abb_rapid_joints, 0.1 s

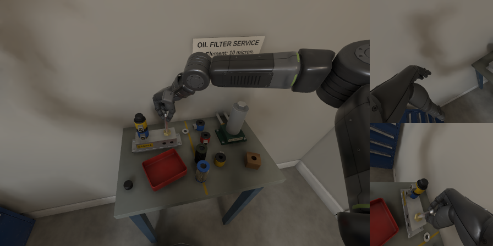R joints 116 33 -109 99 91 -45 24, 538 -45 940, 0 0 -100, 71 70 0, 0, tips 17 35 124, 17 57 125, 7 43 72, -10 40 63, -21 39 57. L joints 120 63 -64 94 85 -104 29, 468 369 1188, 0 0 -100, -100 0 0, 96, tips 15 12 123, 21 -106 124, 4 -106 125, -13 -107 122, -28 -104 102. Torso joints 217. Base. Head -12 38. Camera 136 -18 1306, 69 -17 -70, -21 -98 3
T_ROB_R: MoveAbsJ [116.4,32.9,-108.6,98.8,91.1,-45.4,24.0], vmax, fine, tool0;
T_ROB_R: g_MoveTo 0.0;
T_ROB_R: Set_thumb [16.9,35.3,124.0];
T_ROB_R: Set_index [17.1,57.2,125.5];
T_ROB_R: Set_middle [6.5,43.2,71.8];
T_ROB_R: Set_ring [-9.7,39.9,63.0];
T_ROB_R: Set_little [-20.9,38.9,57.1];
T_ROB_L: MoveAbsJ [120.2,62.8,-64.0,93.6,84.6,-104.3,28.7], vmax, fine, tool0;
T_ROB_L: g_MoveTo 96.0;
T_ROB_L: Set_thumb [15.1,12.0,123.1];
T_ROB_L: Set_index [21.1,-105.7,124.2];
T_ROB_L: Set_middle [4.0,-106.2,125.3];
T_ROB_L: Set_ring [-12.5,-106.9,121.5];
T_ROB_L: Set_little [-28.1,-104.4,102.2];
Set_torso [216.6];
Set_base [0.0,0.0,0.0];
Set_head [-12.4,38.0];

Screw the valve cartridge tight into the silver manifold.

T_ROB_R: MoveAbsJ [119.3,29.3,-111.2,103.1,75.4,-53.5,59.5], vmax, fine, tool0;
T_ROB_R: Set_thumb [15.9,50.4,118.5];
T_ROB_R: Set_index [18.9,42.2,119.4];
T_ROB_R: Set_middle [6.5,43.2,68.8];
T_ROB_R: Set_ring [-9.7,40.0,60.0];
T_ROB_R: Set_little [-20.2,39.6,55.2];
T_ROB_L: MoveAbsJ [120.1,62.8,-64.1,93.7,84.5,-104.2,28.8], vmax, fine, tool0;
Set_torso [217.4];
